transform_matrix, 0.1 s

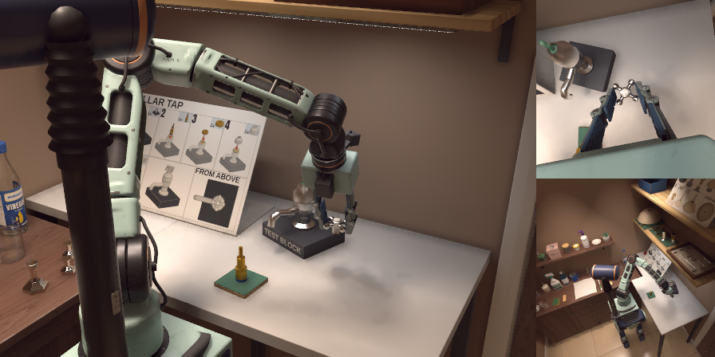R -158 -437 124, 6 -41 -91, -99 -14 0, 43. Base. Camera -587 586 689, 46 -80 -39, -86 -50 0
matrix: 0.122 -0.991 0.060 -0.158 -0.901 -0.136 -0.413 -0.437 0.417 -0.003 -0.909 0.124; gripper: 0.043
base: 0.000 0.000 0.000

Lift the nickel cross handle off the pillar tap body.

matrix: 0.040 -0.999 0.017 -0.170 -0.908 -0.043 -0.417 -0.428 0.418 0.001 -0.909 0.081; gripper: 0.034
